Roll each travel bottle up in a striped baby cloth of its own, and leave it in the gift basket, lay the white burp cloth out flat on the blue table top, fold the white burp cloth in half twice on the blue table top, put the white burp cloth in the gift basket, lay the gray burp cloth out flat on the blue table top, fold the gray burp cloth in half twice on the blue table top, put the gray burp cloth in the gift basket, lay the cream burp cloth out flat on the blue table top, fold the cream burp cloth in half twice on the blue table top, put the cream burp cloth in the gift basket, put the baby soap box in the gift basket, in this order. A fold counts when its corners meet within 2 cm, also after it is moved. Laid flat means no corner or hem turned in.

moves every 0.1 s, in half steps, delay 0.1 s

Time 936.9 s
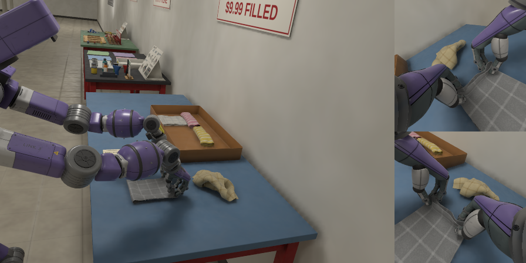C521 R500659507476597510580514559010t515535624i521560625m504561625r487560622e439604436 L492659531488596477401486496005t515463624i521443625m504443625r488444622e400611535

R509500505503500497500t500495500 L512500502500500496500t500506500i500494500r500492500
R515500506505500493500t500499500 L513500505501500492500r500496500
R516500504507500492500 L514500507502500490500
R515500506508500490500 L514500507500500489500t500501500r500499500
R516502504505500491500 L515500506500500489500
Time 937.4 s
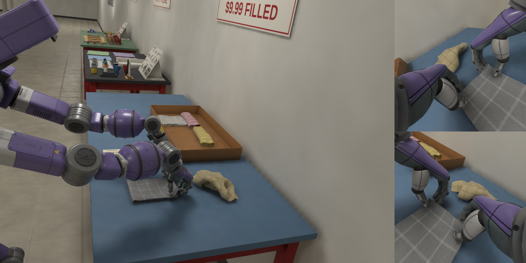C521 R504659508481597514580507559018t515530625i521563626m504563625r487564622e439604436 L495659532494597477400493496017t515469624i521437625m504437626r488436622e401610534

R516500504505500491500 L515502506500500489500
R515500506507500492500 L515502506500500489500
R516500504507500492500t500499500i500501500m500502500r500501500 L515498506502498490500t500501500i500498500m500498499r500499500
R511490504 L511488504
R508478501t500498500i500502500r500502500 L505478504501500498500t500502500i500498500m500498500r500498500
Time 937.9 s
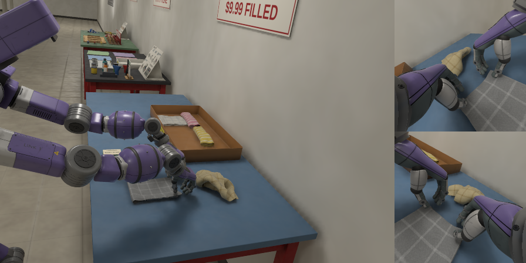C521 R508658510487597519580499560020t515529625i521564626m504565625r487565622e439605437 L499658534502597478400501495020t515471624i521435625m504435625r488435622e401609534

R506472500501500498500m500501500 L503472503
R504474500 L503474503
R503482499 L503484503
L501494503
hold
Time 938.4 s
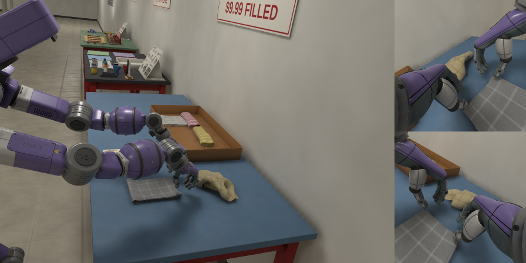C521 R509653509488597519580498560022t515528625i521565626m504566625r487566622e440603436 L500654534502597478400501495022t515472624i521435625m504434625r488434622e401607534

hold
R497496497498502499500t500499500i500501500 L496496500i500499500m500499500
R495492492m500501500r500501500e506498477 L489492502t500501500r500499500
R491488484498502499500t500499500i500501500 L481488506502498501500m500499500
R486484480496504499500t500498500i500502500m500502500r500502500 L476484506504496500500t500502500i500498500m500498500r500498500
R481480476494506498500 L469480508506494502500
